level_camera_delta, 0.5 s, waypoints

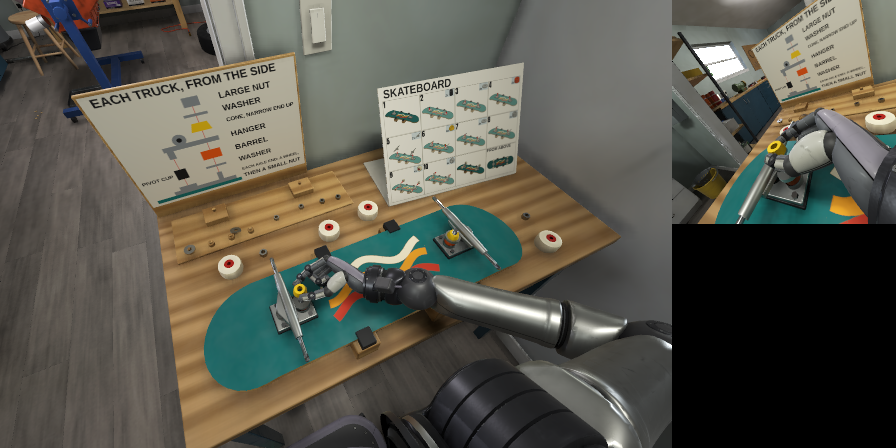R -62 499 245, -88 24 -41, -42 0 91, 9, tips 13 23 105, 13 52 106, 6 38 53, -9 36 47. Base. Head -25 52. Camera 635, 0 79 62, 100 0 0

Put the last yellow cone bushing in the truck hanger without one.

R500506499499500498491t501513496i502487496m500500500r500500500 B500500500
